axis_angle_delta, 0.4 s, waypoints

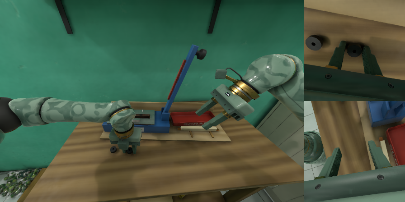R 458 -173 185, 2 58 -81, 100 -2 1, 55. L 438 103 12, -1 -1 -100, -6 -100 1, 34. Base. Head 1 34. Camera 196 2 435, 83 2 -56, 2 -100 0

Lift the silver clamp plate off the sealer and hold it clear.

right position: 0.0 0.0 0.0
left position: 0.2 0.0 2.6; rotation: -0.42 -0.22 -0.88 2.5; gripper: 3.4
base: 0.0 0.0 0.0
